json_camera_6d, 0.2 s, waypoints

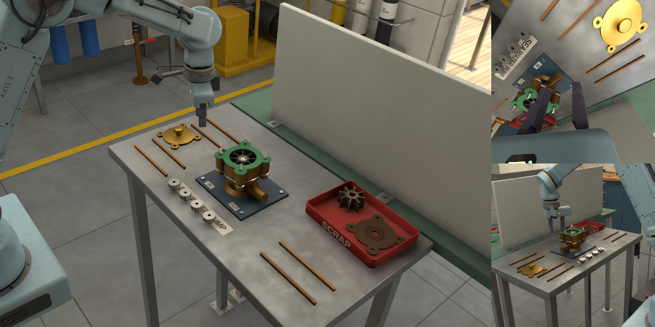R -104 -117 1106, -4 80 60, -21 -59 78, 36. Base. Camera 717, 4 -80 -60
{"arm": {"position": [-0.104, -0.117, 1.106], "rotation": [-0.977, 0.092, -0.192, -0.208, -0.595, 0.776], "gripper": 0.036}, "base": [0.000, 0.000, 0.000]}

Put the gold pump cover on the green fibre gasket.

{"arm": {"position": [-0.134, -0.146, 1.141], "rotation": [-0.920, 0.204, -0.336, -0.391, -0.566, 0.726], "gripper": 0.036}, "base": [0.000, 0.000, 0.000]}
